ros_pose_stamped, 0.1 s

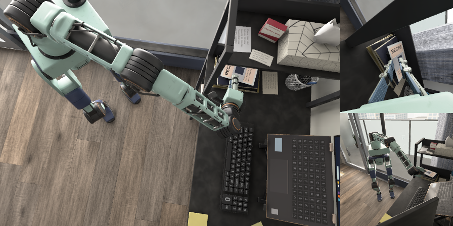R 492 479 81, -47 68 -56, -32 46 83, 20. Camera 584 70 986, -15 12 -98, 60 80 0
pose: {position: {x: 0.4917, y: 0.4794, z: 0.0813}, orientation: {x: 0.264, y: -0.843, z: -0.449, w: 0.137}}
gripper: {position: 0.0200}

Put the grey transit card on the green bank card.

pose: {position: {x: 0.5058, y: 0.4601, z: 0.0925}, orientation: {x: 0.264, y: -0.843, z: -0.448, w: 0.136}}
